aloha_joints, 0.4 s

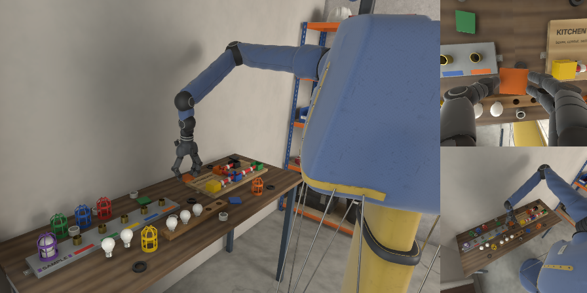R joints 96 41 -123 112 -65 -9 -77, 666 -259 157, 2 -7 -100, -55 -83 5, 53, tips 0 -38 177, 15 37 178, -15 37 178. Torso joints 912. Base. Camera 239 964 744, 21 -92 -32, -97 -23 5
[1.672, 0.708, -2.139, 1.954, -1.138, -0.155, -1.350, 0.35, 0.000, -0.038, 0.177, 0.015, 0.037, 0.178, -0.015, 0.037, 0.178, 0.912, 0.000, 0.000, 0.000]

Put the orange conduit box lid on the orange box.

[1.718, 0.909, -2.197, 1.980, -1.138, -0.184, -1.569, 0.25, 0.000, -0.030, 0.175, 0.015, 0.031, 0.177, -0.015, 0.031, 0.177, 0.910, 0.000, 0.000, 0.000]
